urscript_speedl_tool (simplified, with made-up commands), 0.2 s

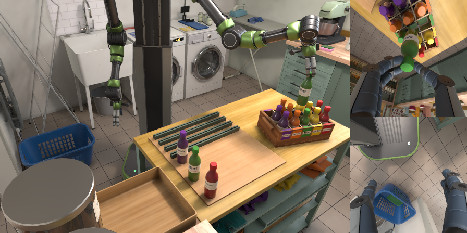R -371 1035 1500, -1 100 -9, -7 -9 -99, 126, tips 0 -75 146, 12 74 147, -12 74 147. L 640 518 1151, 27 95 -15, 32 6 95, 17, tips 0 16 144, 12 -18 146, -12 -18 146. Base. Camera 1731, 1 56 83, 100 -1 0

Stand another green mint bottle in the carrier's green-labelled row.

right: speedl(in_tool([0.000, 0.000, 0.000, 0.00, 0.00, 0.00]), a=5)
right: rq_move(0)
right: set_thumb([0.000, 0.000, 0.000])
right: set_index([0.000, 0.000, 0.000])
right: set_middle([0.000, 0.000, 0.000])
left: speedl(in_tool([0.043, 0.012, 0.137, 0.00, 0.00, 0.00]), a=5)
left: rq_move(251)
left: set_thumb([0.000, 0.000, 0.000])
left: set_index([0.000, 0.000, 0.000])
left: set_middle([0.000, 0.000, 0.000])
set_base([0.000, 0.000, 0.00])
